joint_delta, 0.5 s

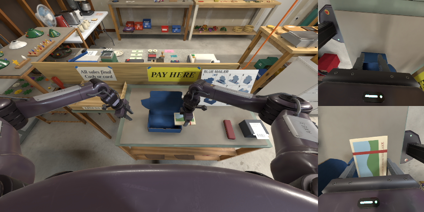R joints 70 38 -92 88 -74 -16 49, 474 -174 124, 0 0 -100, -100 1 0, 90. L joints 74 52 -96 92 -59 5 37, 478 189 153, -1 -34 -94, 100 -3 0, 40. Torso joints 875. Base. Head 0 55. Camera 129 0 774, 57 0 -82, 0 -100 0

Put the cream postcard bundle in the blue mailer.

R531308443388516529600495 L500501500501501499500500 B500500500
